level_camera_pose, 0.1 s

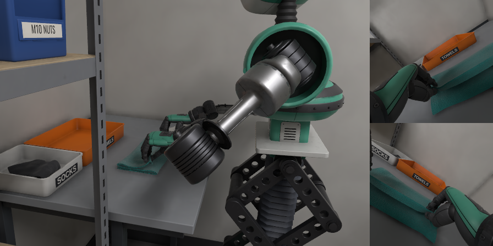R -61 425 1165, -45 89 -6, -89 -44 12, 1, tips 17 34 124, 21 50 125, 5 50 126, -12 43 120, -28 49 109. L -101 417 954, -41 89 20, 88 45 -17, 0, tips 14 -37 125, 23 -51 126, 3 -49 127, -13 -47 122, -28 -49 109. Base. Camera 470, 2 29 96, 100 -5 0
R485606541455589494411456512001t500500500i500500500m500500500r500500500l500500500 L475604489459589520588545483000t500500500i500500500m500500500r500500500l500500500 B500500500

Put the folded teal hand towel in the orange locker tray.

R485607542455589494411456512000t503536482i498478489m500488493 L475605488459589520588544483000t504471487i496518492m502511495r500499500
